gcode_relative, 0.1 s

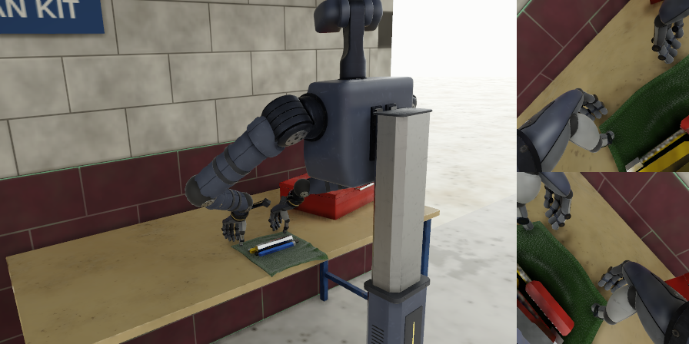R 521 -116 28, 3 1 -100, 98 20 3, 35, tips 15 22 124, 21 71 125, 4 72 125, -13 73 121, -28 75 110. L 546 73 28, 3 -1 -100, -97 24 -3, 34, tips 15 -22 124, 21 -71 125, 4 -72 125, -12 -72 122, -27 -74 110. Base. Camera -714 912 697, 77 -58 -25, -61 -79 -4

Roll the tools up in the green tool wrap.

T1 G91 G1 X0.6 Y0.2 Z-3.4 A0.0 B0.0 C0.0 S35.2
T2 G91 G1 X0.1 Y0.2 Z-2.9 A0.0 B0.0 C0.0 S34.2
